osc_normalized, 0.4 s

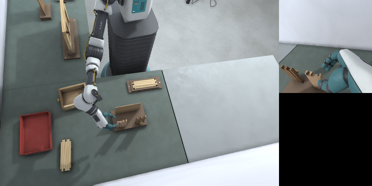R 654 -303 971, 5 71 -71, 100 -7 0, 30, tips 15 24 124, 24 69 125, 6 70 125, -10 40 66, -21 39 60. Base. Camera 941 -370 2078, -35 22 -91, 29 95 11

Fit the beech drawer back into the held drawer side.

[0.001, 0.012, -0.013, 0.000, 0.000, 0.000, 0.37, 0.000, 0.000, 0.000, 0.000, 0.000, 0.000, 0.000, 0.000, 0.000, 0.000, 0.000, 0.000, 0.000, 0.000, 0.000, 0.000, 0.000, 0.000]
